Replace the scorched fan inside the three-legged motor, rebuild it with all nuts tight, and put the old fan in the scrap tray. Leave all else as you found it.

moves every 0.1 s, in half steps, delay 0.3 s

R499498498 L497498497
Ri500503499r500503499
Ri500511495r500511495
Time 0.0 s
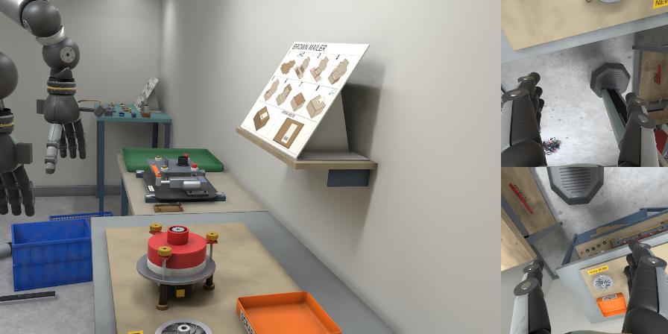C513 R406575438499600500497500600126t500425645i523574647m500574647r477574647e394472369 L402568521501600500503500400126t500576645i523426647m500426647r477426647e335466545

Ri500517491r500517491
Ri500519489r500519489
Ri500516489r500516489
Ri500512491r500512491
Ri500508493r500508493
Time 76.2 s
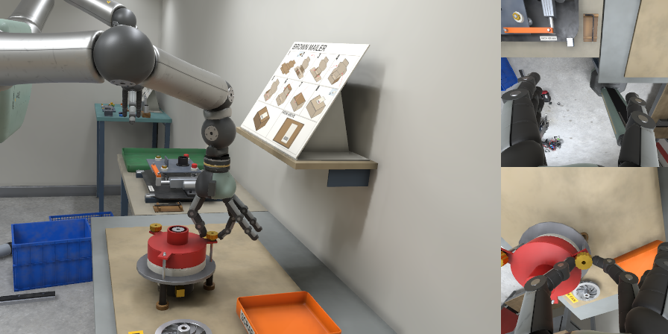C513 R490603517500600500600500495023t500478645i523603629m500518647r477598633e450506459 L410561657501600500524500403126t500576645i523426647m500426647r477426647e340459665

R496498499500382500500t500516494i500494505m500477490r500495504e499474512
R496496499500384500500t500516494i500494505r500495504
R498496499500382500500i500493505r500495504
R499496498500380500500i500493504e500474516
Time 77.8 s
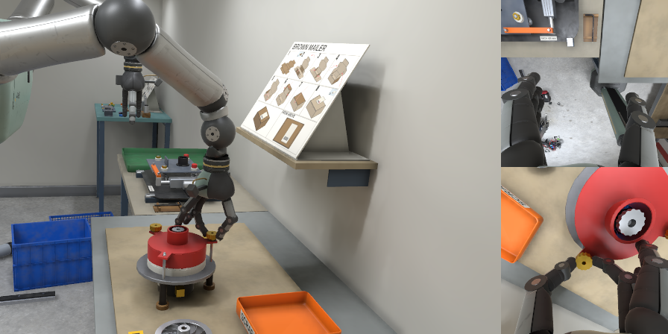C513 R489603517499600500411499545020t500480644i523579644m500517646r477587641e449494464 L410561657501600500524500403126t500576645i523426647m500426647r477426647e340459665

R499498498500516500500m500501500r500501499e504520495
R499498498500530500500
R498498499500560500500t500499500m500500499
R498500499500592500500t500498500m500501499
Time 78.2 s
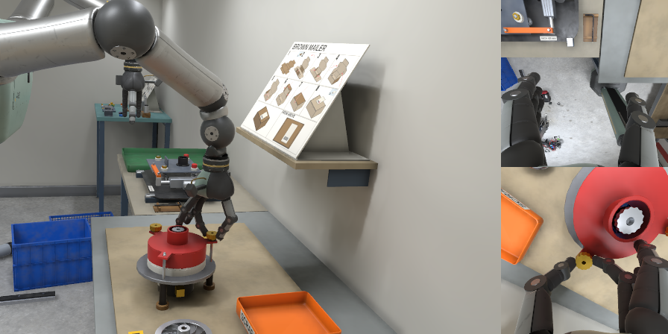C513 R489603517500600500414500551023t500478645i523580644m500519647r477587641e450496463 L410561656501600500524500403126t500576645i523426647m500426647r477426647e340459665

R499500498500612500500t500497499m500502499
R497500497500618500500e503520497
R499498498500618500500t500499500i500506497m500502500r500505497
R498498499502616499500t500500501i500514492r500510493e502518499
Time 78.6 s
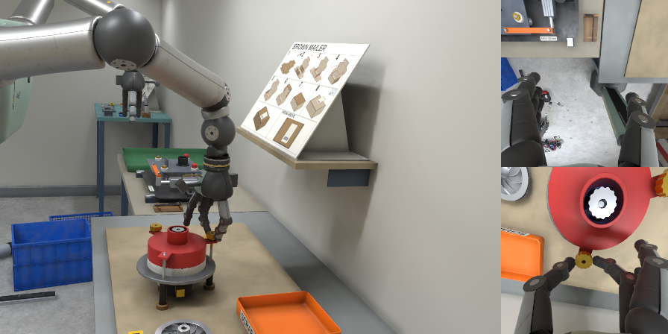C513 R489603517500600500470500595027t500476644i523581643m500521646r477587641e450501461 L410561657501600500524500403126t500576645i523426647m500426647r477426647e340459665

R499500498502618499500i500516490m500501501r500510492
R499498498500618500500i500514491r500508493e502512501
R499498498500618500500i500509493m500501500r500507494e502494509
R499498498500616500500e501496504
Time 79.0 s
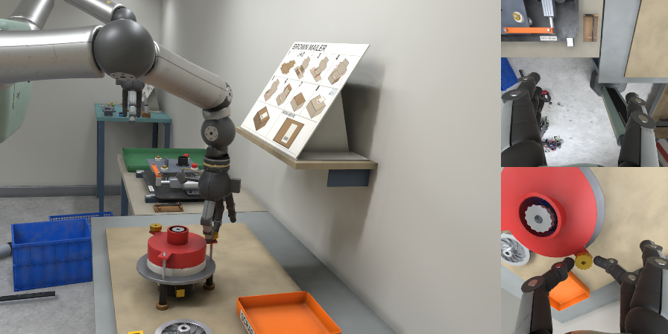C513 R490603517500600500544499590029t500475645i523592637m500522646r477595636e450505459 L410561657501600500524500403126t500576645i523426647m500426647r477426647e340459665

R499498498502618499500i500503497r500506495
R499500498502614499500e501520496
R497500497500580500500r500504496
R499498498500534500500r500502498
